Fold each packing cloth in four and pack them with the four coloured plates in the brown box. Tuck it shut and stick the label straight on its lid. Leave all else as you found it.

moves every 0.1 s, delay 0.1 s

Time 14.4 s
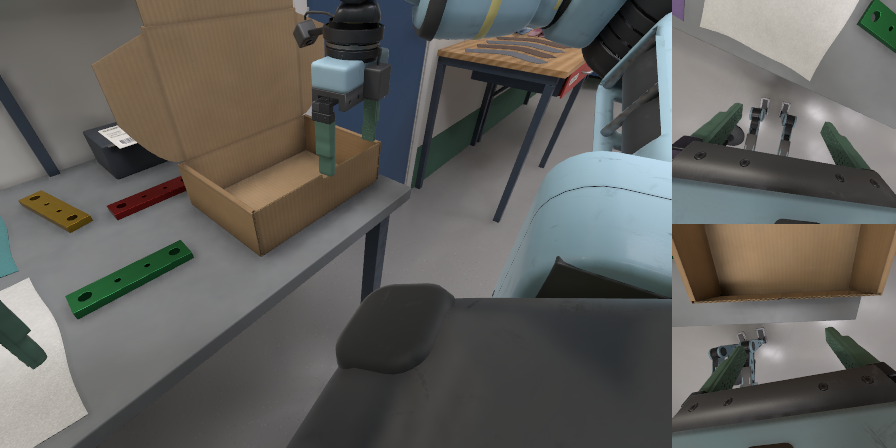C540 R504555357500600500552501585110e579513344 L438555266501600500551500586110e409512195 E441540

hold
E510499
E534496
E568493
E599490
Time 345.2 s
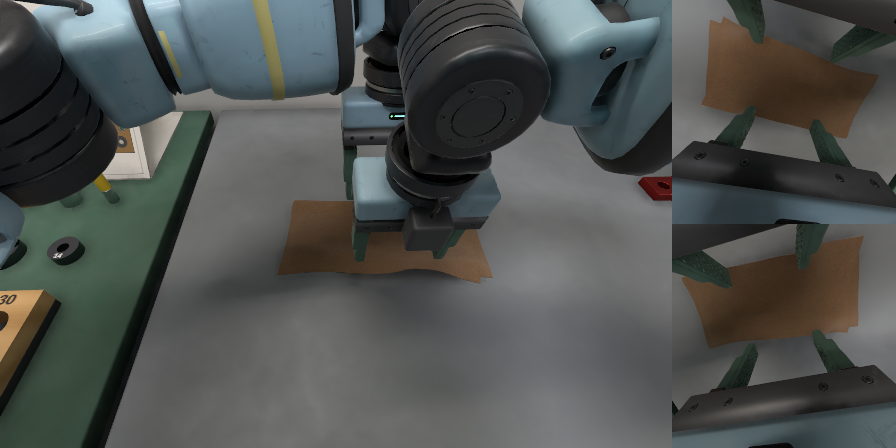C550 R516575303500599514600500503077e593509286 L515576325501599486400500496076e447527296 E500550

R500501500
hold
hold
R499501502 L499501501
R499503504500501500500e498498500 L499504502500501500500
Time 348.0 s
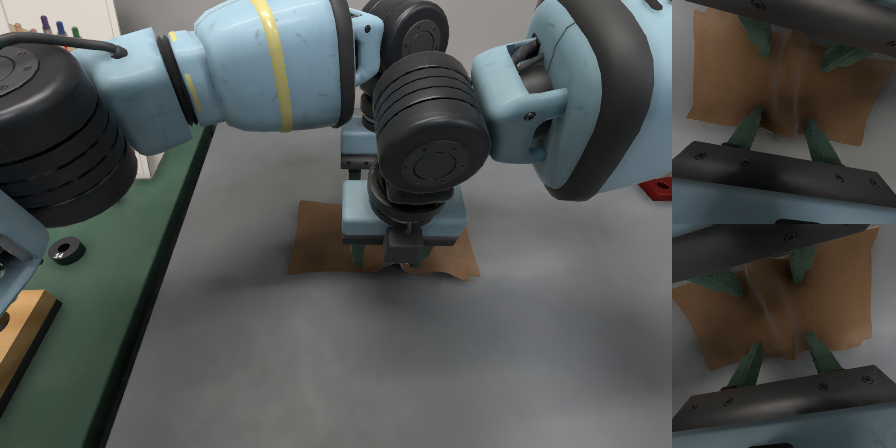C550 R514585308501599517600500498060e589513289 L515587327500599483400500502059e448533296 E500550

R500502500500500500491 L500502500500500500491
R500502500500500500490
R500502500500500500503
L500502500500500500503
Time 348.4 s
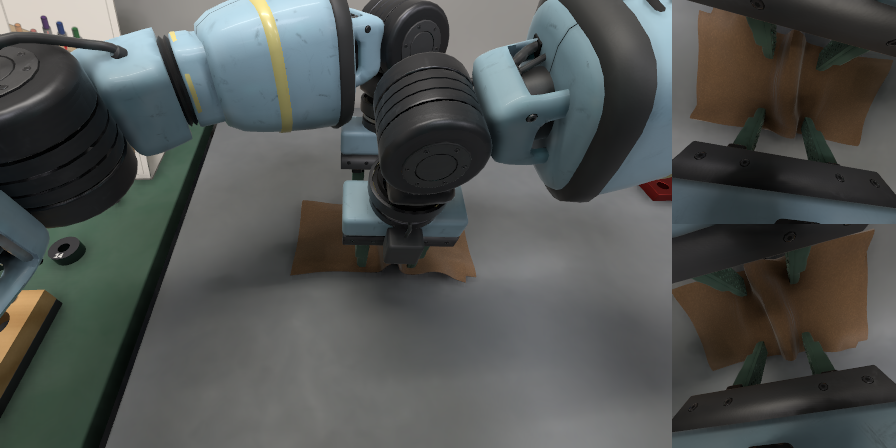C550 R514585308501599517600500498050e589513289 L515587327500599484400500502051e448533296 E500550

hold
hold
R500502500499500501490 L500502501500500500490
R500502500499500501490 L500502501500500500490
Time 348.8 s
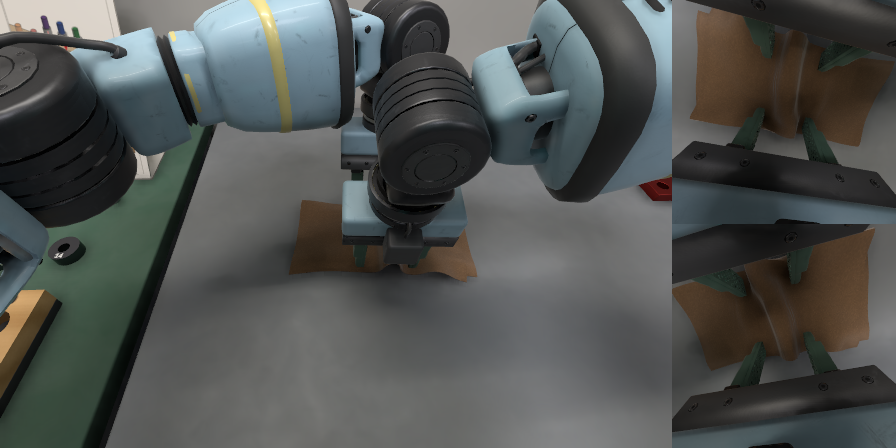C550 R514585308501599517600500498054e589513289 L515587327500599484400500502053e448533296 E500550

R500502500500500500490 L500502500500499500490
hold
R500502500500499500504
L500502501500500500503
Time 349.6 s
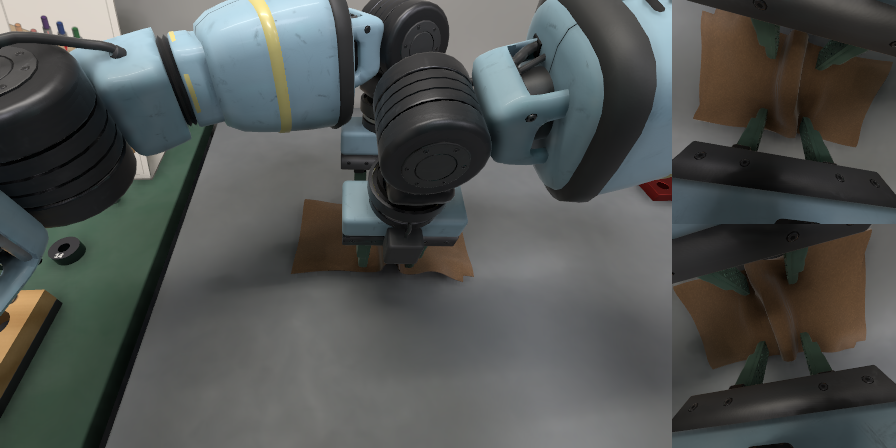C550 R514585308501599517600500499046e589514289 L515587327500599484400500502045e448533296 E500550

R500502500500501500490 L500502500500500500490
hold
R500502500500500500503 L499502500500500500509
hold
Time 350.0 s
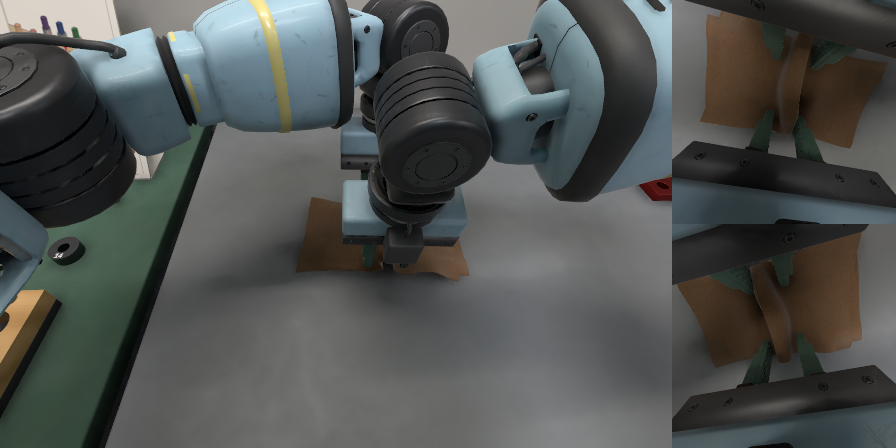C550 R514585308501599517600500498034e589513289 L515587327500599484400500502028e448533296 E500550

hold
L500502501
R500502500500500500490 L500502501500500501490
R500502500500500500490 L500502500500500501490
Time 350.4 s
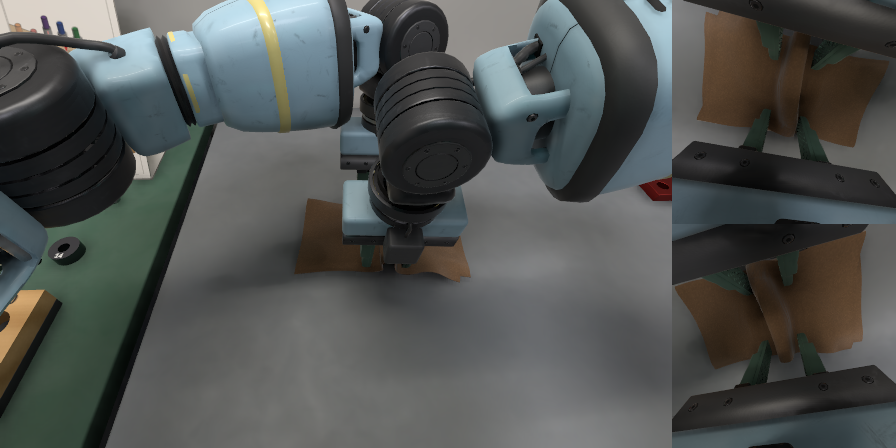C550 R514585308501599517600500498037e589513289 L515587327500599484400500502037e448533296 E500550

L500502500500500500500
hold
hold
R500502500499500500490 L500502501500500500490
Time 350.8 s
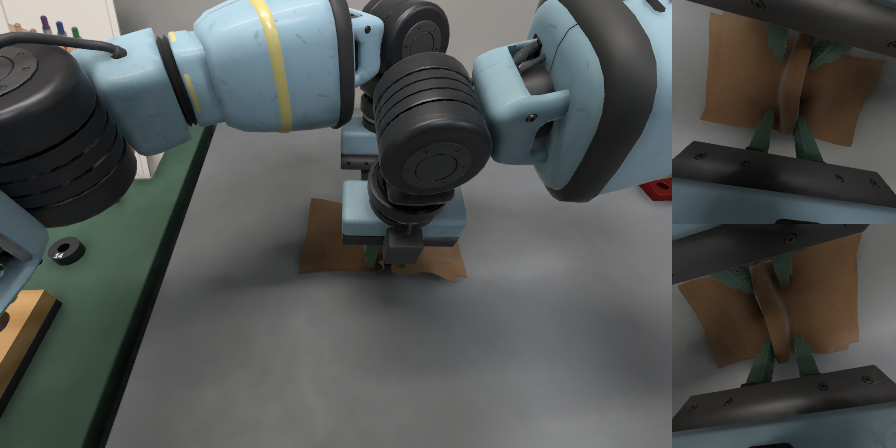C550 R514585308501599517600500498028e589513289 L515587327500599484400500502028e448533296 E500550

R500502500499500500490 L500502501500500500490
R500502500500500501490
R500502500500500501504 L500502500500500500503
hold
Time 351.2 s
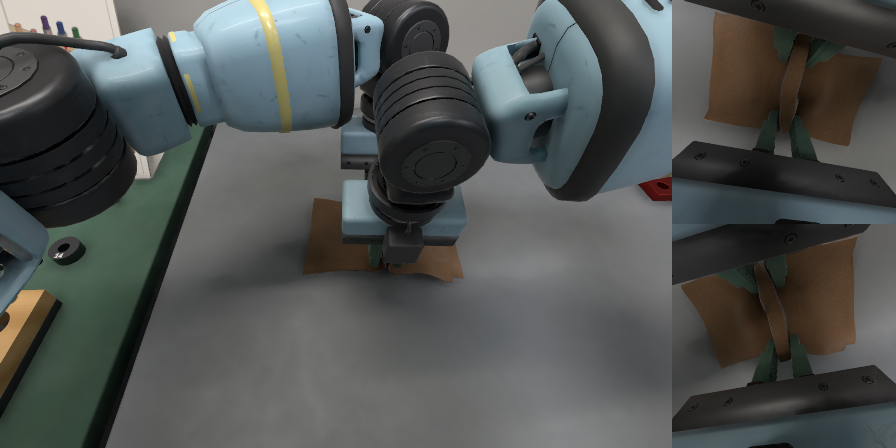C550 R514585308500599517600500498018e589514289 L515587327500599484400500502022e448533296 E500550

hold
R501502500500499500490 L500502500499500500490
R501502500500499500490 L500502500499500500490
R500502500500500500490 L500502500500500501490
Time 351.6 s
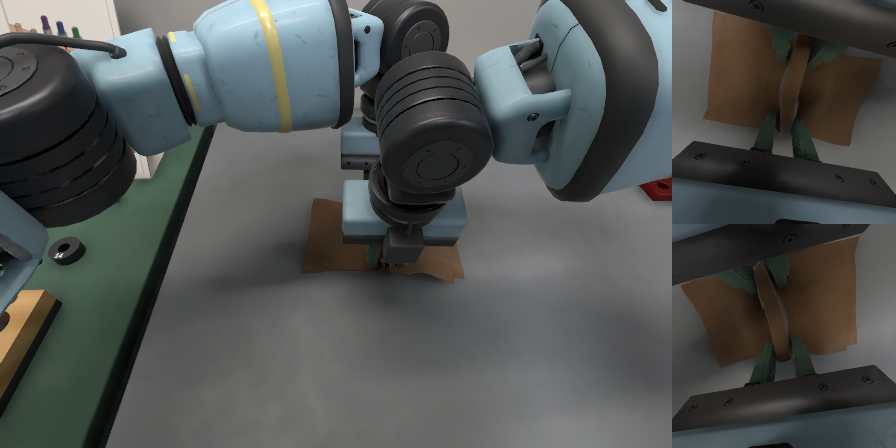C550 R514585308500599517600500498021e589514289 L515587327500599484400500502020e448533296 E500550

hold
L500502501500500500500
R500502499499500500493 L500502501500500500494
R500502499499500500493 L499502500500500500494
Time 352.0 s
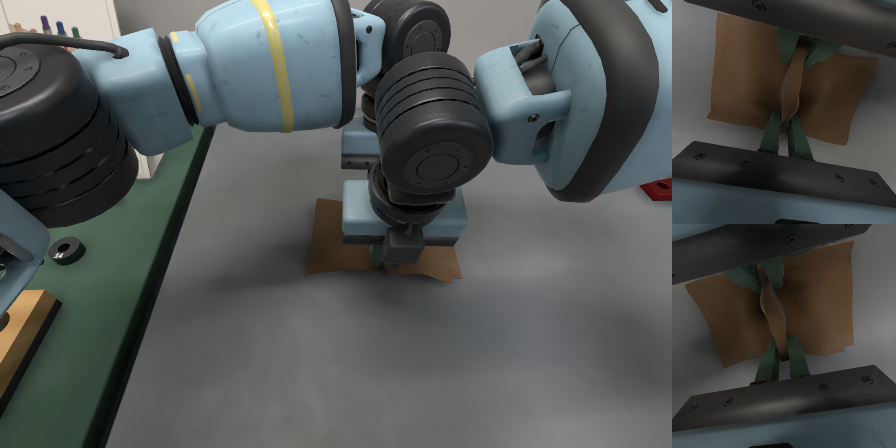C550 R514585308500599517600500498012e589514289 L515587327500599484400500502005e448533296 E500550

R500502500500500500494
R500502500500500500494
R500502500500500500494
L500502501
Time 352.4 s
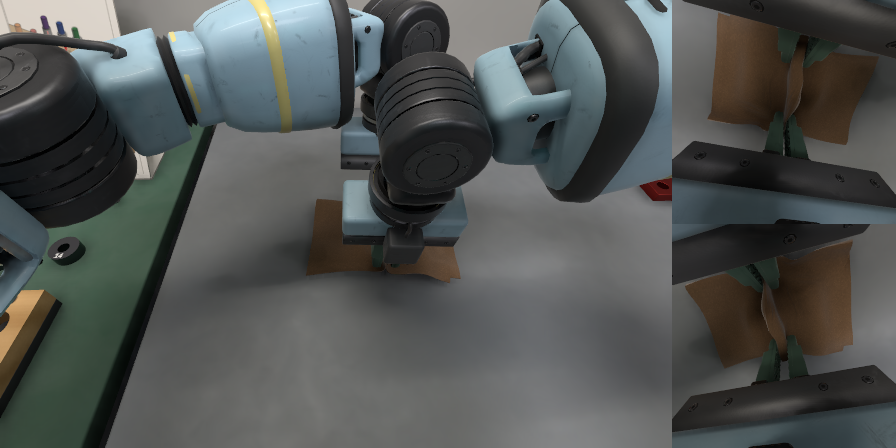C550 R514585308500599517600500498012e589514289 L515587327500599484400500502004e448533296 E500550

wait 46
R500496500 L500495500
R500489500 L500489500
R501485500 L500484500
R500484500e501491496 L500484500
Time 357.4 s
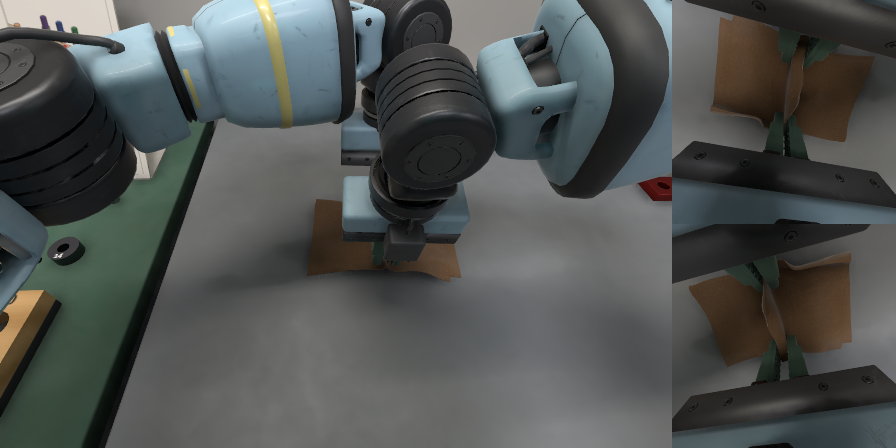C550 R514582308500599517600500498011e590512288 L515584327499599484400500502004e448531296 E500550

R500485500e501491496 L500484500e501489499
R500486500e500491496 L500486500e501489498
R500491500 L500490500
R500497500
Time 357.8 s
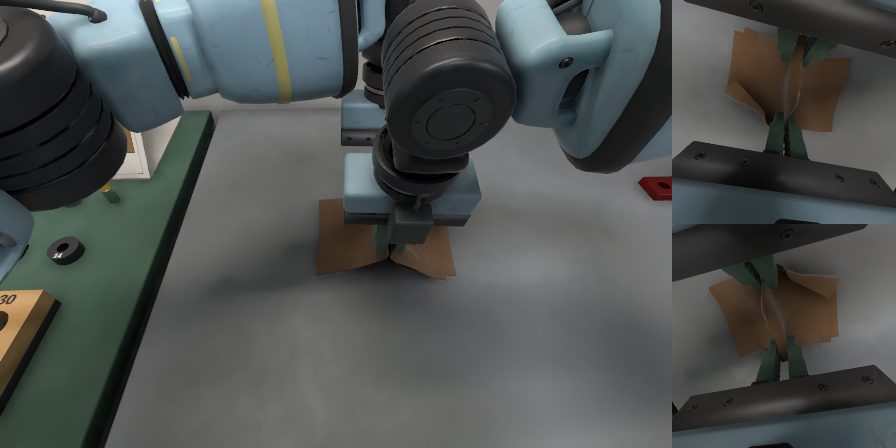C550 R514575308500599517600500498011e590508287 L515577327500599484400500502004e449527295 E500550

hold
hold
hold
R500495500 L500495500500499500500
R500489500500499500500 L500489500
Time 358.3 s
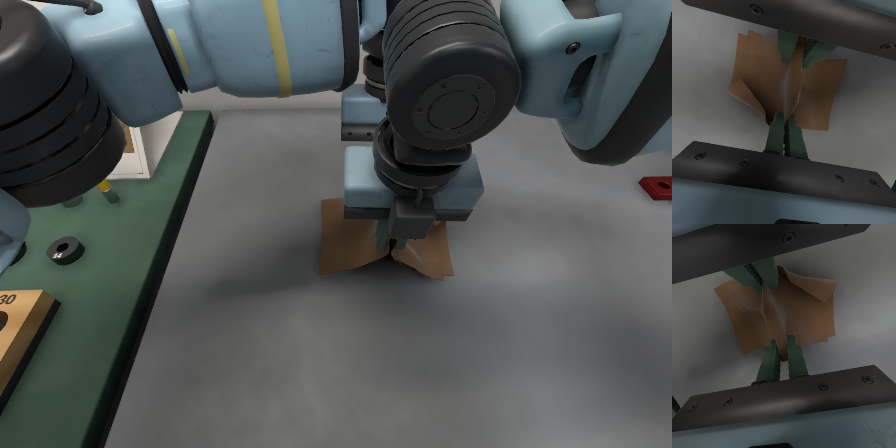C550 R514575308500599517600500498011e590508287 L515577327499599484400500502004e449527295 E500550

R500481499500498500500 L500480499500498500500
R500474498500497500500 L499474498500498500500
R500472499500497500500 L498473498500497500500
R500474499500497499500 L498474498500496500500
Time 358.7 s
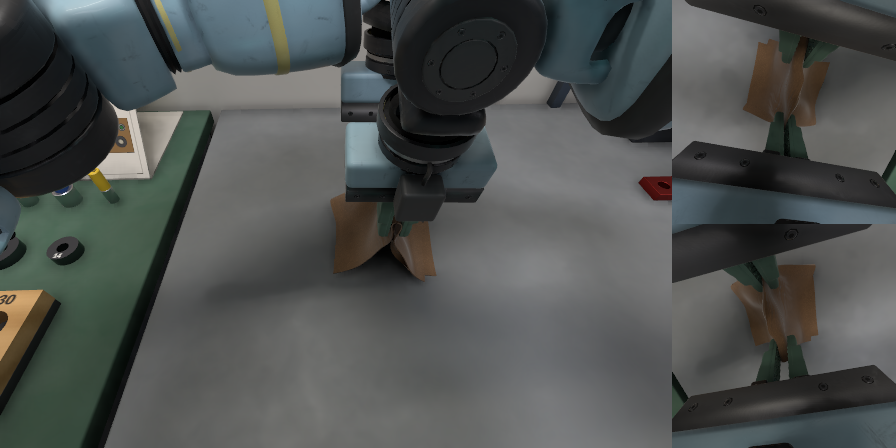C550 R514567307499599517600500501011e591505285 L515569326500599484400500499004e449523295 E500550

R500478498500492499500 L497478497500492500500
R500482498500487500500 L495481496500487500500e492486498
R501484498500484500500e506496495 L493484495500484500500
R501485497500484500500e506496495 L491485495500483500500
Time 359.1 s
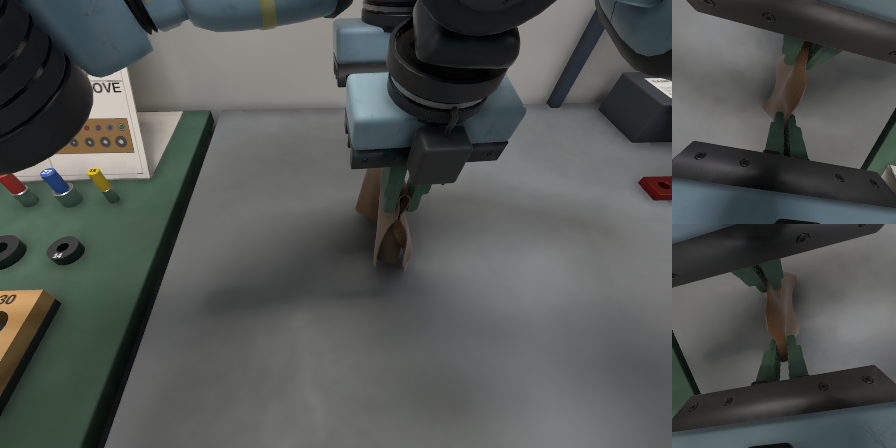C550 R515557306498599517599500513011e592503283 L513559325502599484401500487004e447518294 E500550

R501486497500484500500 L489487494499484500500
R501488497500484500500 L488487493499484500500
R501489497500483500500 L489489493500483500500
R501489498500483500500 L489489493500483500500
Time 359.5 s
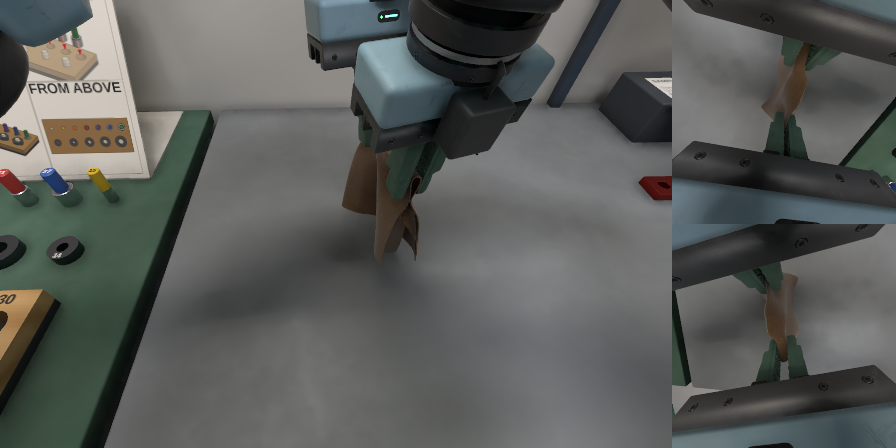C550 R515551305494599515593500537011e594502282 L509552322506599484407500463004e440514293 E500550

R500490499500484500500 L489490493500484500500
R499491499500484500500 L490490493500484500500
R500491499500484500500 L492491493500484499500e484491496
R500491500500484500500 L493491493500483499500e485489495
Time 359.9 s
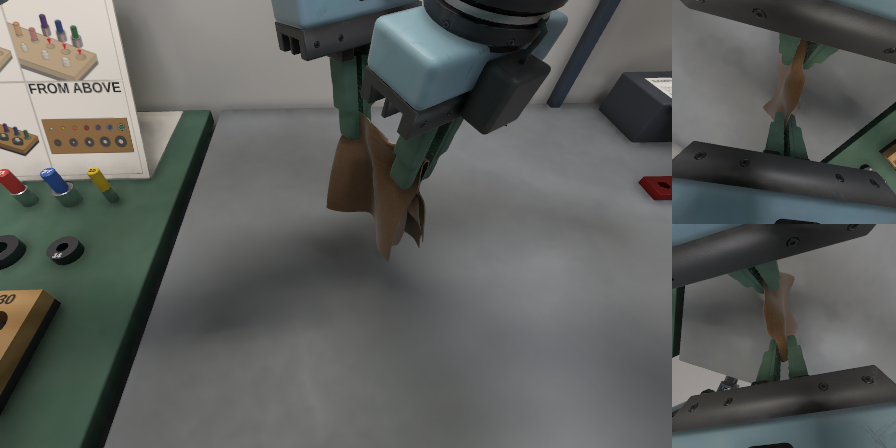C550 R515546304490599513581500559005e596503282 L504548319509599487419500441004e432511292 E500550

R499491500500483500500 L493491493500483500500
R499491500500483500500 L492492493499484500500
R499492501500484500490e500500500 L493492493499484500500
R499492502500484500500 L493492493500483500500
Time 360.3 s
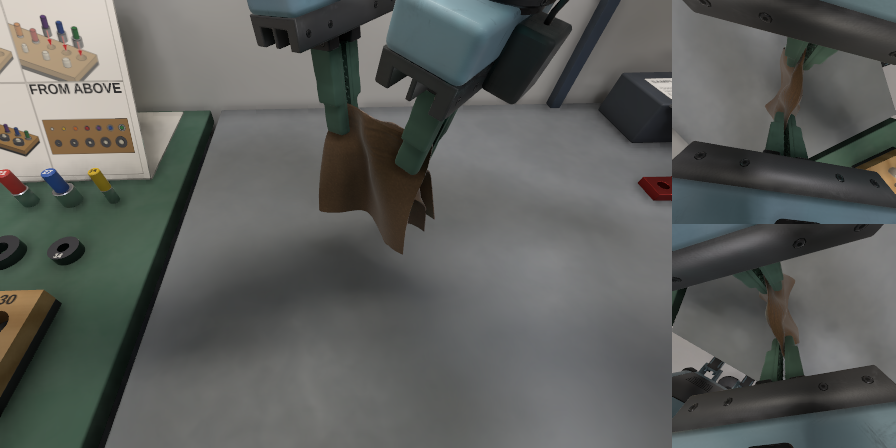C550 R515542304487599510561501579005e596504282 L500544316513599490439500421003e424507289 E500550

R499492502501484500500 L494492492500484500500
R499493501501483500500 L494492493500484500500
R499493502500483499500 L494493493500484500500
R498494503500484500500 L494494492500483500500e489489492
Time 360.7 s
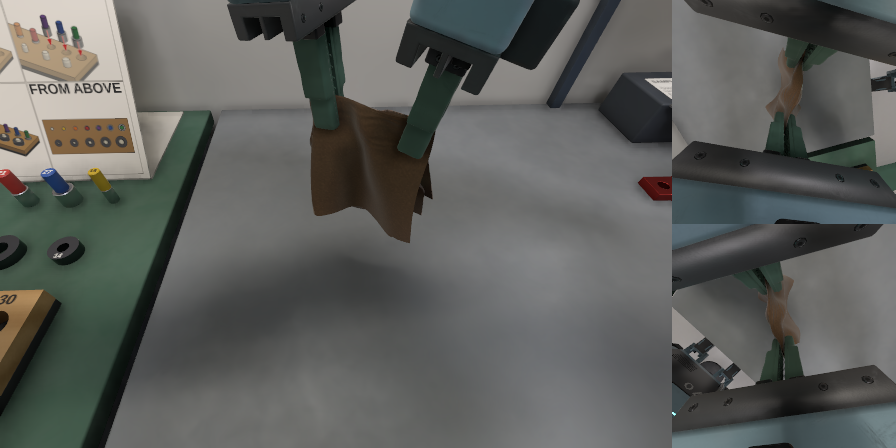C550 R515539305485599507542500591005e596505283 L498541313515599493458500409003e420504288 E500550

R498494503500484500500 L495494492500483500500
R499494503500484500500 L495494492500484500500
R499496503500484500500 L496495492500484500500
R498496503500485500500 L496496493499485500500
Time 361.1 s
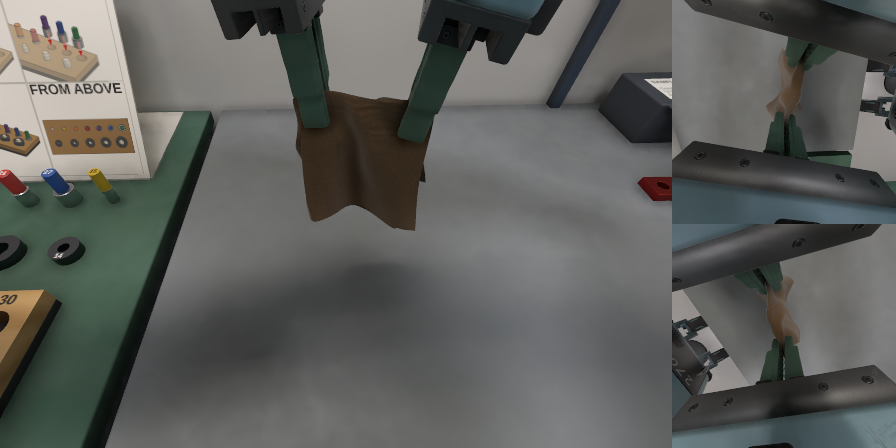C550 R514536306484599503518500598005e594507285 L496538310516599497482500402003e416500284 E500550

R498497503500489500500 L497497494499489500500
R499498502500493500500 L498499496500493500500
hold
R500500500501499500500
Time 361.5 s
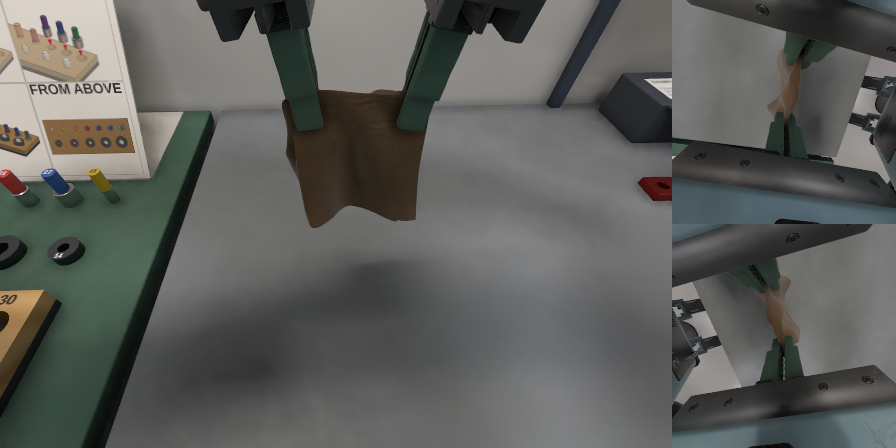C550 R513535307483599500501500600005e592508286 L495537307516599500500500400003e414498282 E500550

Re500496498
R500500500500500500500
hold
L500499500
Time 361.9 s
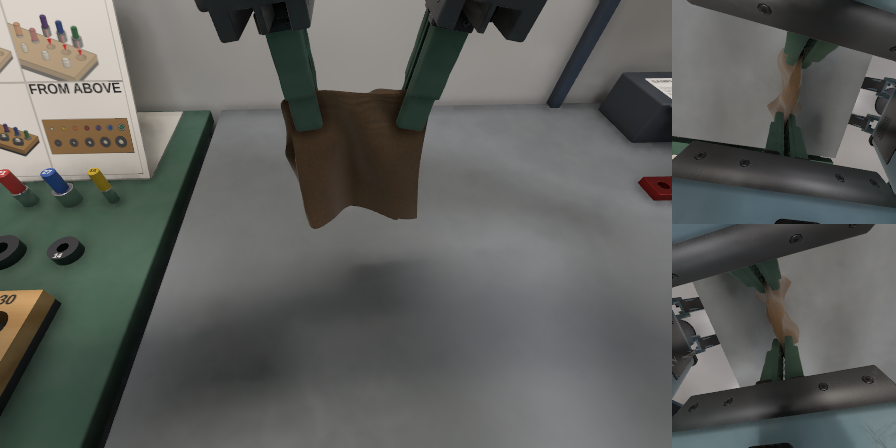C550 R513535307483599500500500600005e592507285 L494537307516599500500500400003e414498282 E500550

hold
hold
hold
hold
hold
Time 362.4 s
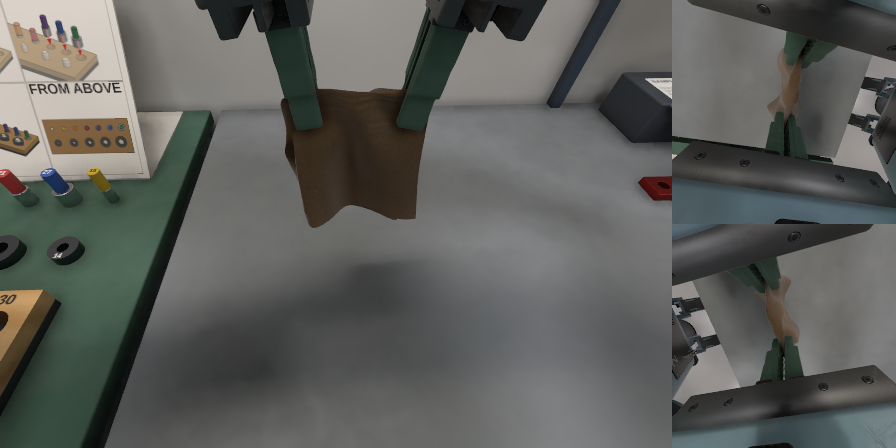C550 R513535307483599500500500600005e592507285 L494537307516599500500500400003e414498282 E500550

hold
hold
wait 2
B500499500
B500497500
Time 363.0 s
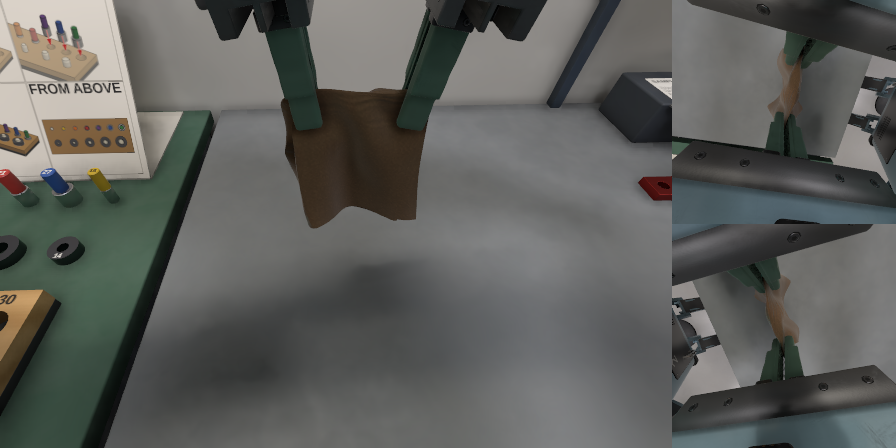C550 R513535307483599500500500600005e593507285 L495537307516599500500500400003e414498282 E500550

B499494500
B499492500
R501500500 B498490500
B498488500
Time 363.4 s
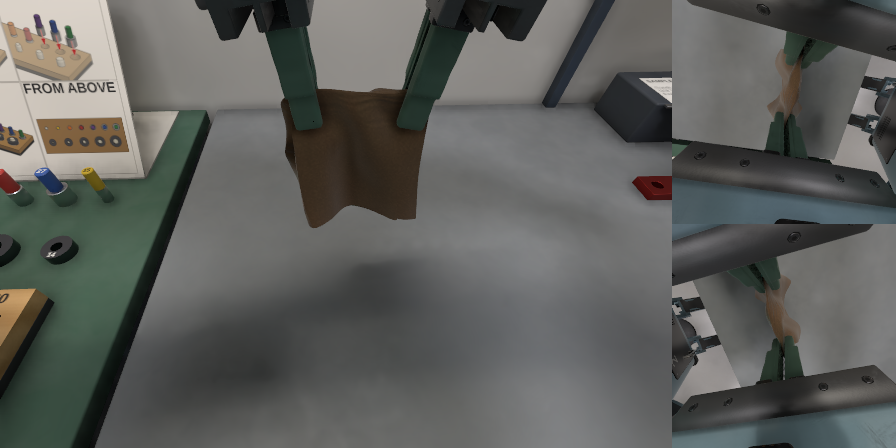C550 R513535307483599500500500600005e592507286 L494537307516599500500500400003e413498283 E500550

B498486500
B498484500
B497482501
B497480501
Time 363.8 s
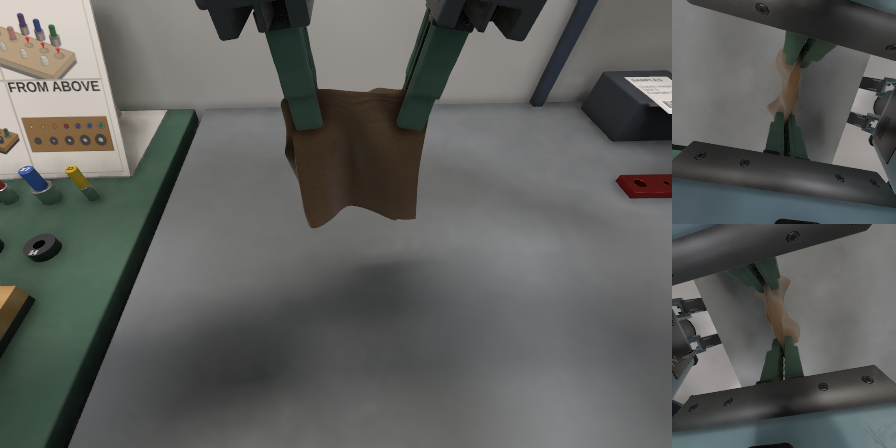C550 R513535307483599500500500600005e592507285 L494537307516599500500500400003e414498282 E500550

B497478500
B497477500
B496475500
B496473500
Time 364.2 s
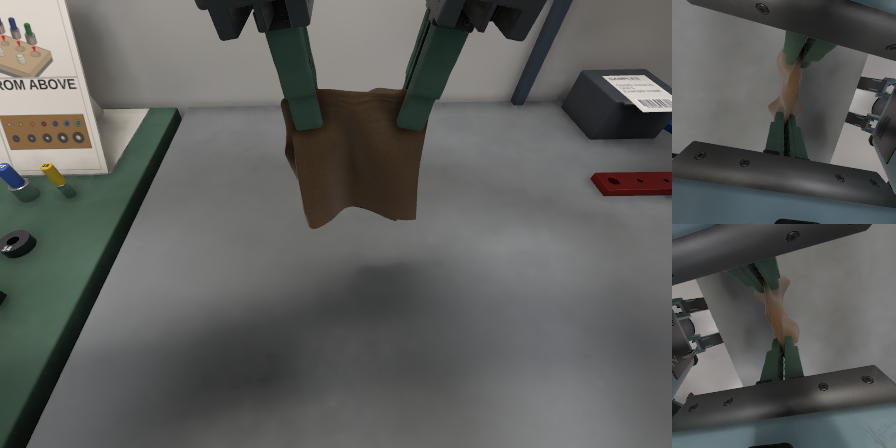C550 R513535307483599500500500600005e591507286 L494537307516599500500500400003e412498283 E500550

B496472500
B496470501
B496469501
B495468501
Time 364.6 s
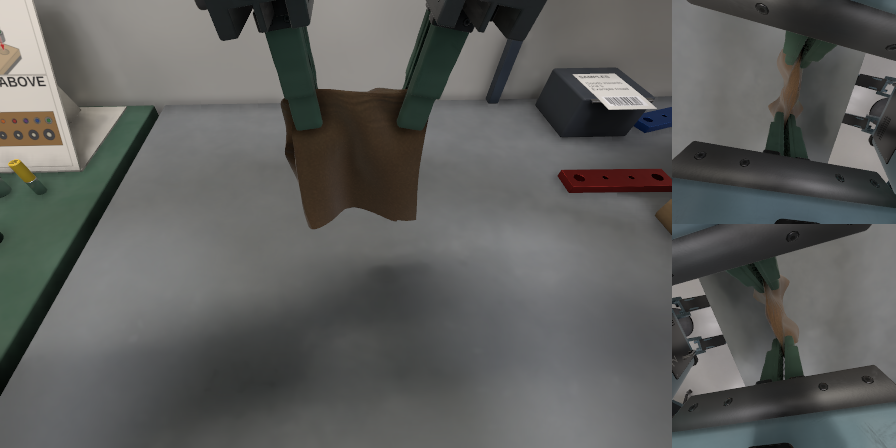C550 R513535307483599500500500600005e591507286 L494537307516599500500500400003e412498283 E500550

B495466500
B495465500
B495464500
B495463501
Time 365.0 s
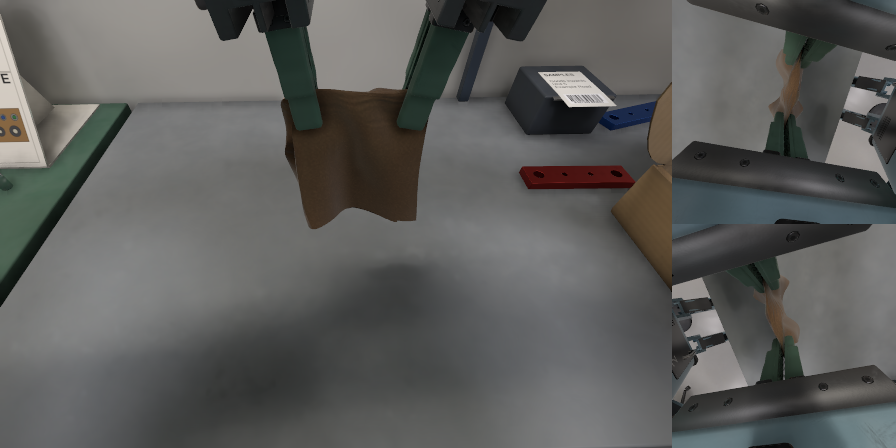C550 R513535307483599500500500600005e592507285 L494537307516599500500500400003e414498282 E500550

B494462501
B494462500
B494461500
B495461501
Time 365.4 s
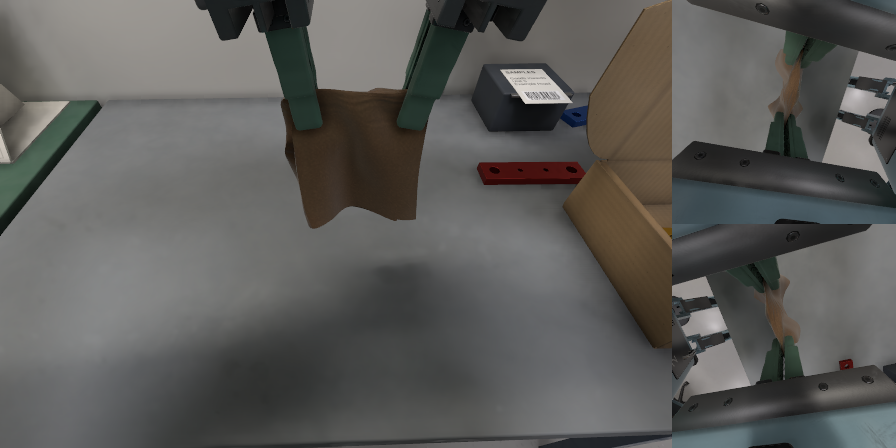C550 R513535307483599500500500600005e590507286 L494537307516599500500500400003e412498283 E500550

B495460501
B494460500
B494459500
B494460501
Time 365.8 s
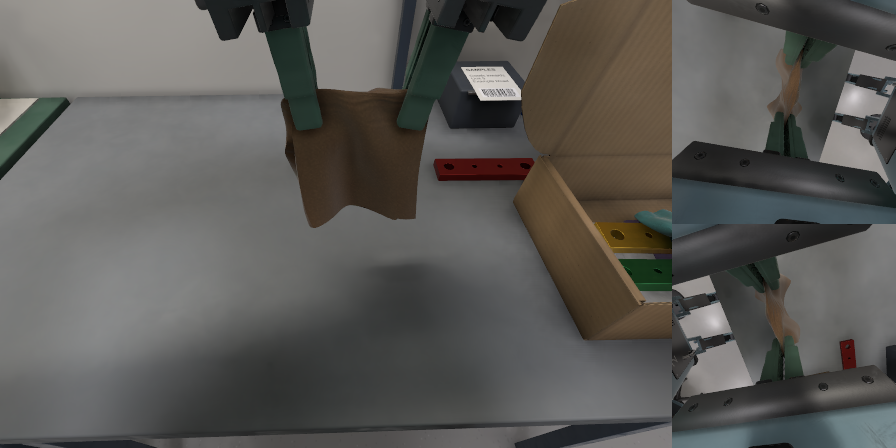C550 R513535307483599500500500600005e590507286 L494537307516599500500500400003e411498283 E500550

B494460501
B494460500
B494460500
B494460501
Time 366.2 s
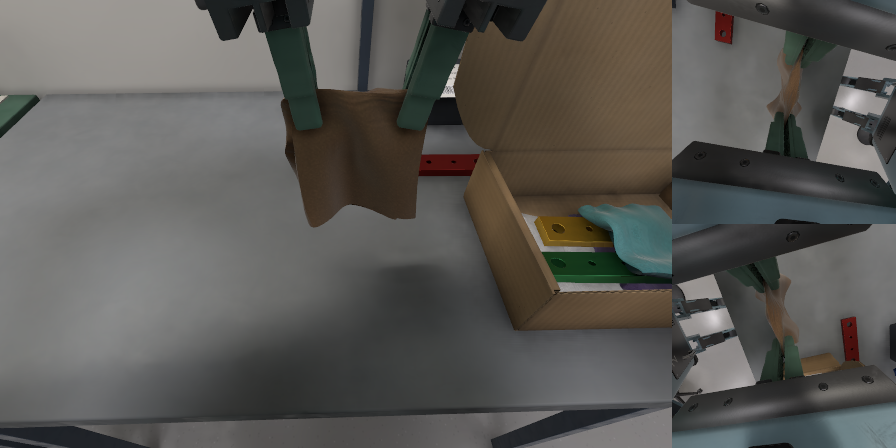C550 R513535307483599500500500600005e590507286 L494537307516599500500500400003e412498283 E500550

B495461501
B495462500
B495462500
B494463501
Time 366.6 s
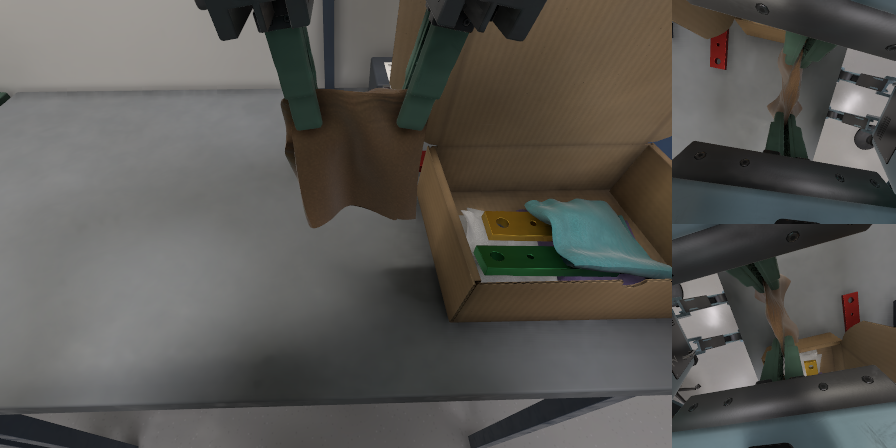C550 R513535307483599500500500600005e590507286 L494537307516599500500500400003e412498283 E500550

B494464501
B495465500
B496467500
B496468501
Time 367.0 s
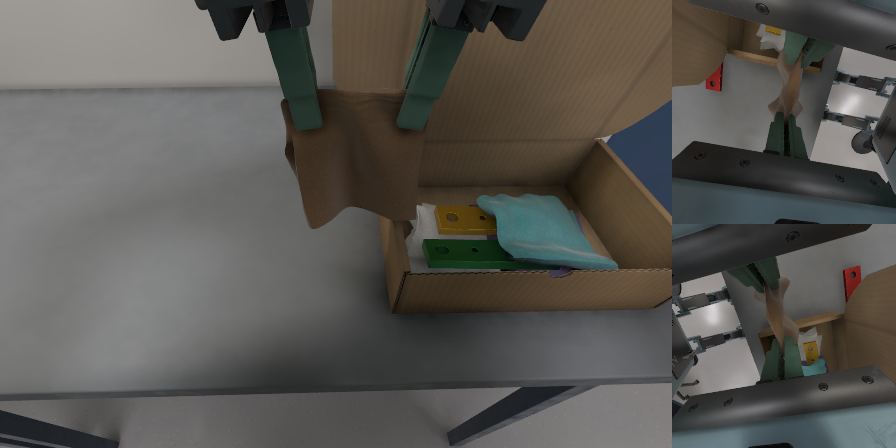C550 R513535307483599500500500600005e591507286 L494537307516599500500500400003e412498283 E500550

B495469501
B495470500
B496471500
B496473500
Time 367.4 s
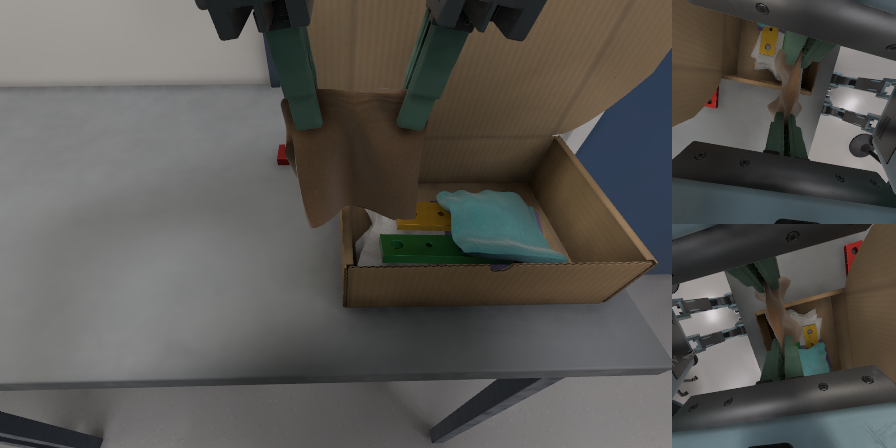C550 R513535307483599500500500600005e591507286 L494537307516599500500500400003e412498283 E500550

B496475500
B497477500
B497479501
B497480501
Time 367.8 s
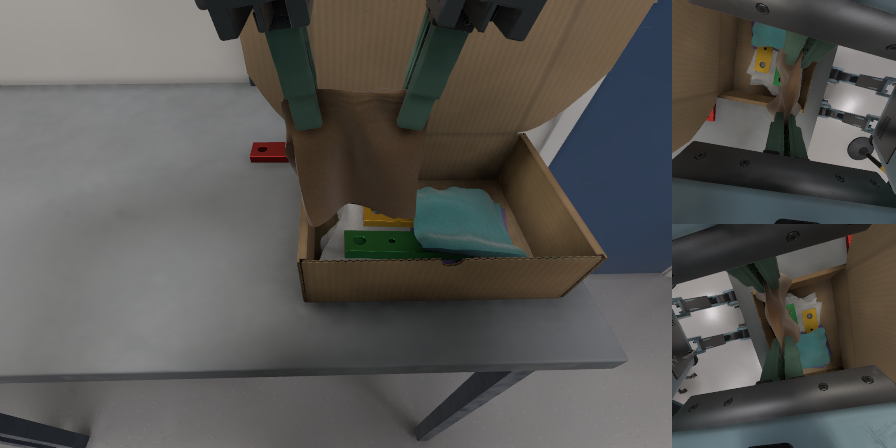C550 R513535307483599500500500600005e591507286 L494537307516599500500500400003e412498283 E500550

B497482500
B498484500
B498486500
B499488500
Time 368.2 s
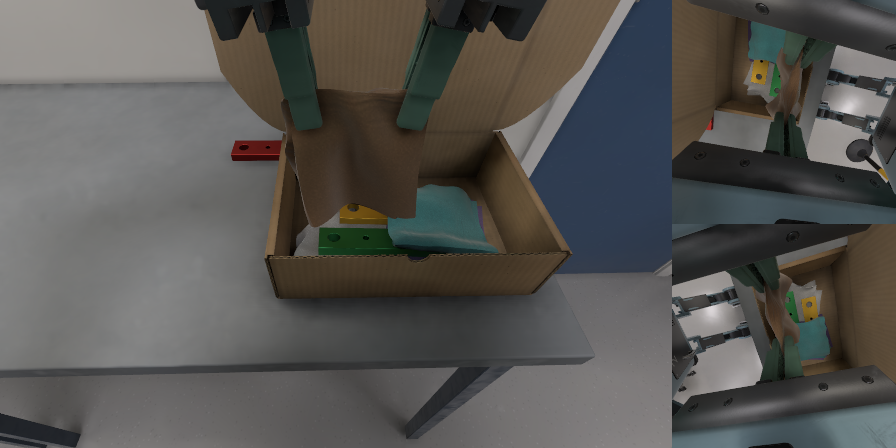C550 R513535307483599500500500600005e592507286 L494537307516599500500500400003e413498283 E500550

B499490500
B499493500
B499495500
B499497500
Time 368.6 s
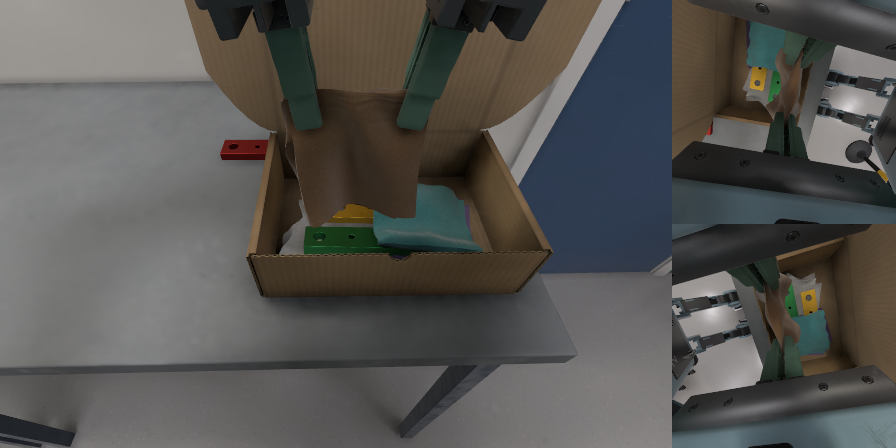C550 R513535307483599500500500600005e592507286 L494537307516599500500500400003e413498282 E500550

hold
hold
hold
hold
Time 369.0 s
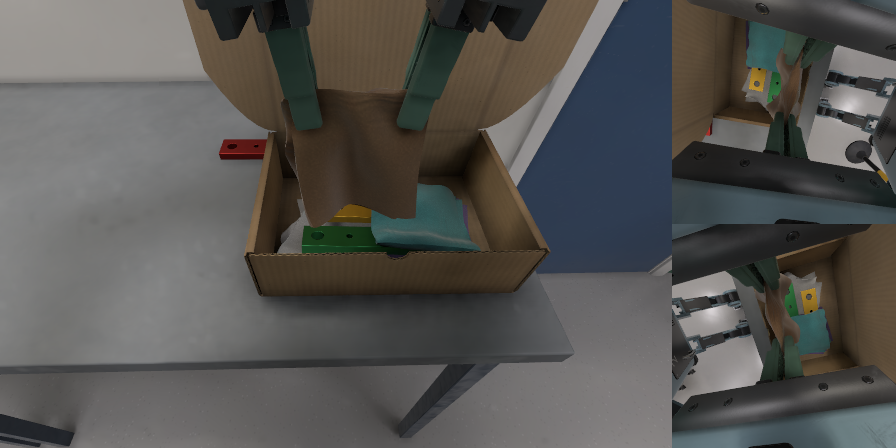C550 R513535307483599500500500600005e592507285 L494537307516599500500500400003e414498282 E500550

hold
hold
hold
hold
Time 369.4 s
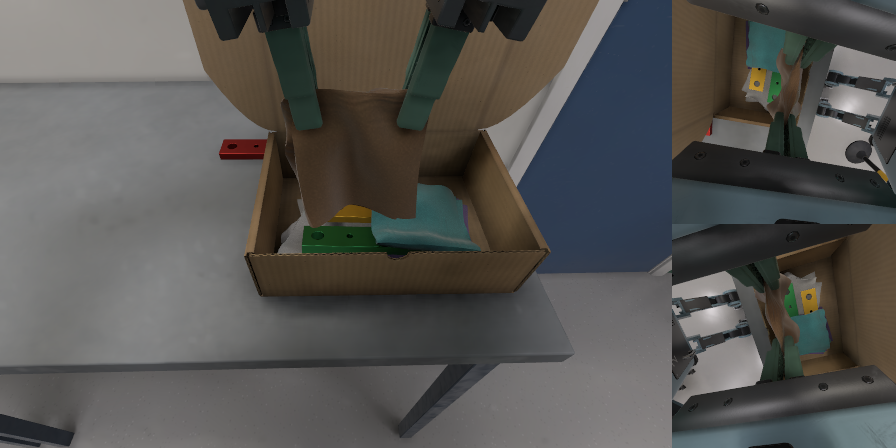C550 R513535307483599500500500600005e592507285 L494537307516599500500500400003e414498282 E500550

hold
hold
hold
R499500503501500500500 L499500503501500500500
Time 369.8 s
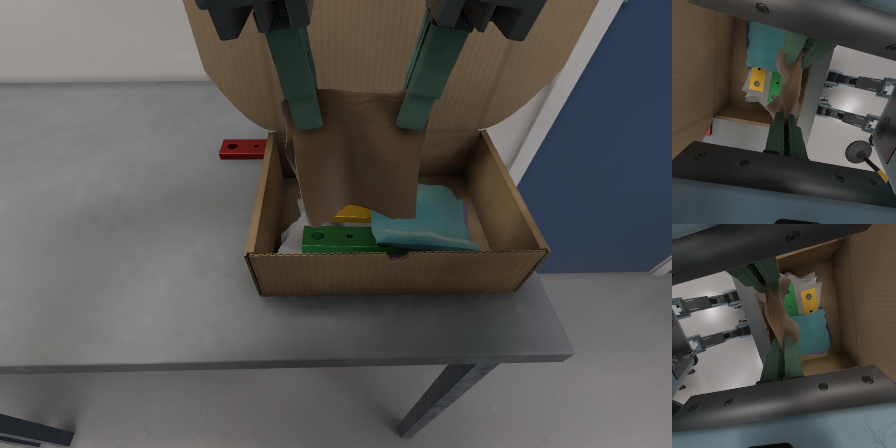C550 R513535307483599500500500600005e592507285 L494537307516599500500500400003e414498282 E500550

R498500508503500500500 L497500508503500500500
R497501514505499499500 L495501514505499500500
R496503519507499499500 L494503519507499501500
R495504522508499499500 L493504521508499501500
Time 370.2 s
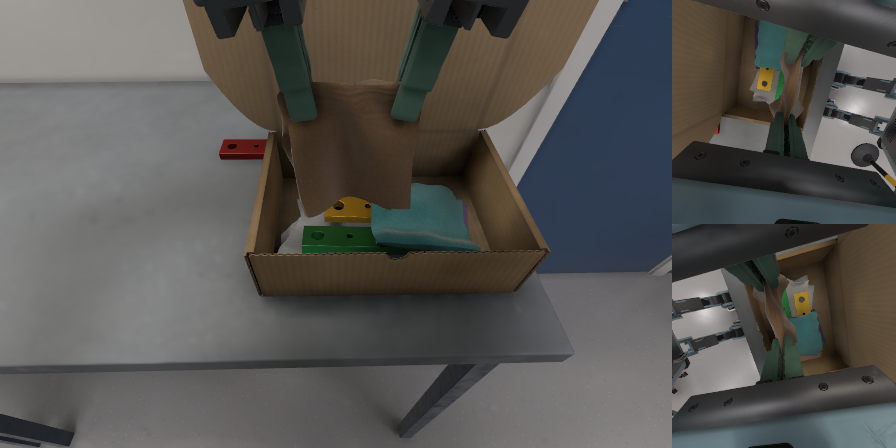C550 R512535311484599505500495600005e591507286 L493537311516599505501505400004e413499282 E500550

R496505522509499499500 L494505521509499501500e496510504
R496506520509499498500 L495506520509499501500
R497507519509499498500 L496507519509499500500
R498507518509499499500e500499500 L496507518509499500500
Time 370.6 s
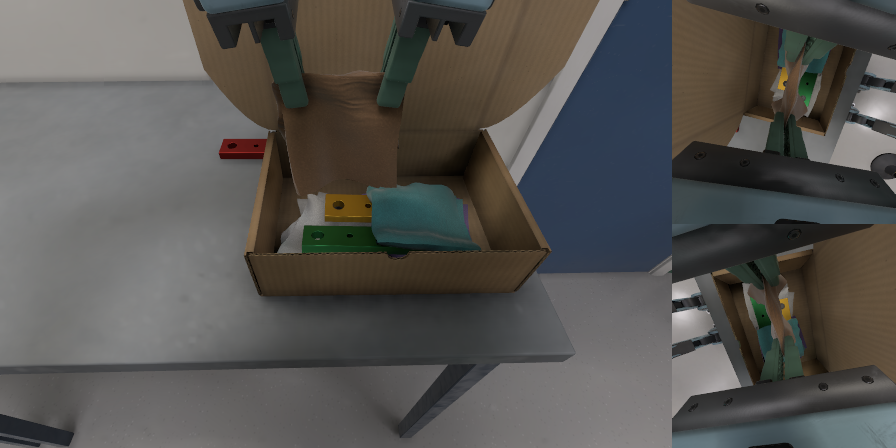C550 R510537320486597517498482598005e589508287 L491539320514597518502518402004e412501283 E500550

R498508517510499500500 L497509517509499500500
R500511517510500500500 L499511516510500500500
R500515516510500500500 L500515516510500500500
R501516515510500500500 L500516515510500500500
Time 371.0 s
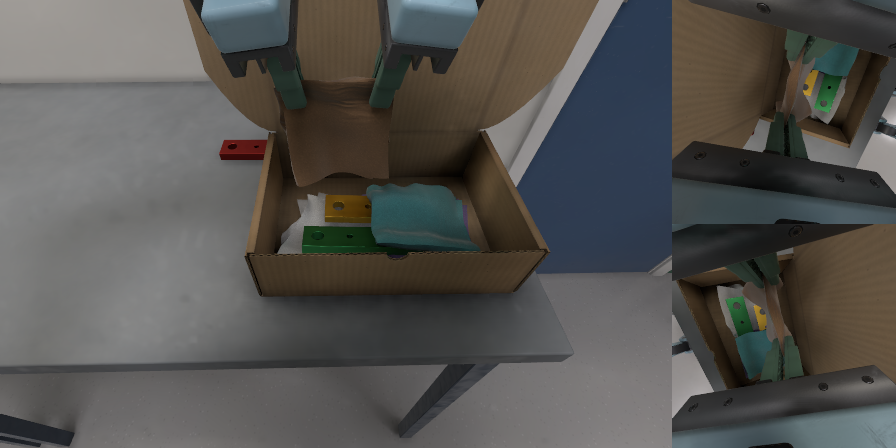C550 R510543329486593533498467594005e589510288 L490545329514593534502534406004e409504284 E500550

R501517513509500500500 L500517513509500500500
R501517510508500500500 L500517510508500500500
R501518508507500500500 L500517508506500500500
R500519505 L500519507504500500500
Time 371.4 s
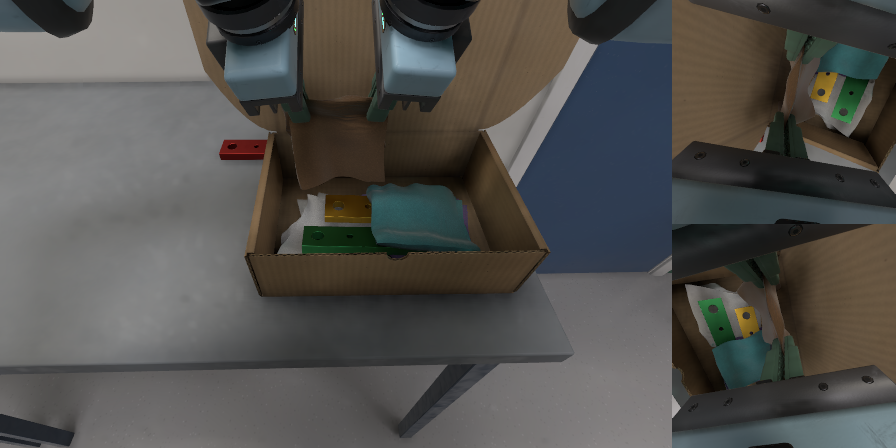C550 R510551334486589544498455589005e591514289 L490552333514588545502545411004e408508285 E500550

R500519504502500500500e502506501 L500520504502500500500
R501519501 L500518500e499506502
R501516496499500500500 L500516496499500500500e499503501
R500515489497500500500 L500515490497500500500
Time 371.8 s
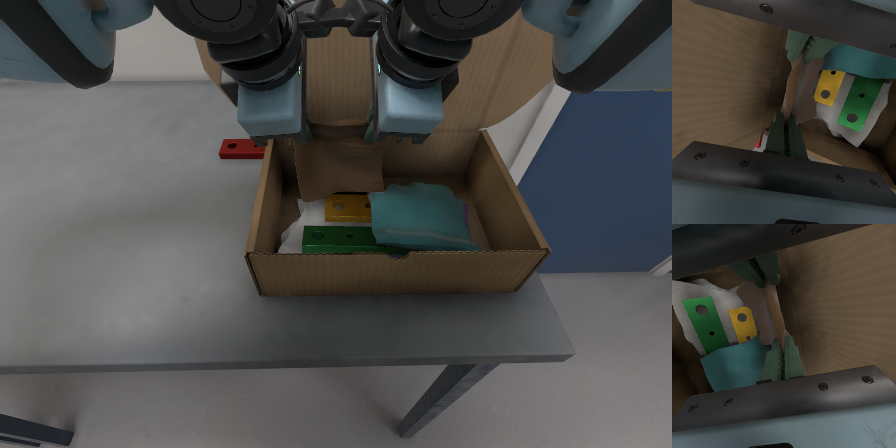C550 R510558335486588546498454589005e592516289 L490559334514588546502546411004e408510286 E500550

R500514485497500500500 L499515485497500500500
R500514482497499499500 L499514482497500500500
R500513481496500500500 L499512481496500500500
R500512481496500500500 L499512482496500500500
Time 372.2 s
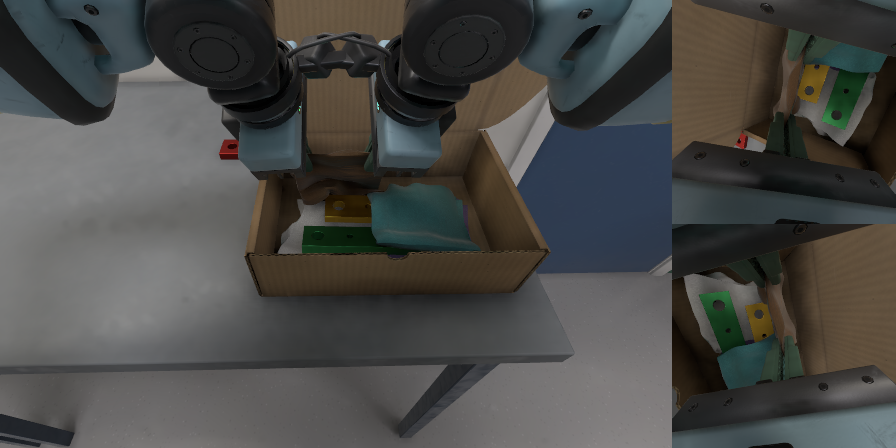C550 R510564328486590541498458591005e593518289 L490566327515590542502542409004e406512287 E500550

R500512482496500500500 L500512483496500500500
R500512482495500500500 L500513482495500501500
R500512482495500500500 L499512482495499501500e500500500
R500510482496500500500 L500511483496500500500
